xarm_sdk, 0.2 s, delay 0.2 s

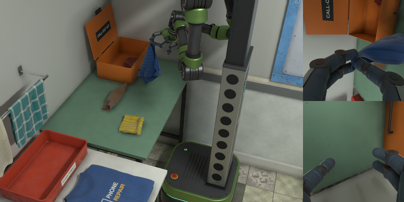R 302 -255 132, 47 0 -88, 88 0 47, 60, tips 0 -39 145, 12 38 147, -12 38 147. L 378 -46 321, 84 -4 -54, -53 3 -84, 0, tips 0 5 142, 12 -2 146, -12 -3 143. Base. Camera -290 1824 1401, 27 -75 -60, -94 -34 1
right.set_servo_cartesian([302.5, -255.4, 131.8, 152.1, 0.2, 90.2])
right.set_gripper_position(404)
right.move_thumb(0.0, -38.8, 145.4)
right.move_index(11.5, 38.2, 146.7)
right.move_middle(-11.5, 38.2, 146.7)
left.set_servo_cartesian([378.2, -46.4, 321.0, -122.4, 0.1, -92.8])
left.set_gripper_position(0)
left.move_thumb(0.0, 5.0, 142.1)
left.move_index(11.5, -1.7, 145.7)
left.move_middle(-11.5, -3.4, 143.0)
base.move(0.0, 0.0, 0.0)

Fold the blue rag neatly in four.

right.set_servo_cartesian([302.5, -255.3, 131.8, 152.1, 0.2, 90.2])
right.set_gripper_position(401)
right.move_thumb(0.0, -38.6, 145.4)
right.move_index(11.5, 37.8, 146.7)
right.move_middle(-11.5, 37.9, 146.7)
left.set_servo_cartesian([376.7, -49.4, 321.5, -122.9, -0.1, -89.8])
left.move_thumb(0.0, -8.4, 134.8)
left.move_index(11.5, 13.1, 137.8)
left.move_middle(-11.5, 2.9, 140.2)
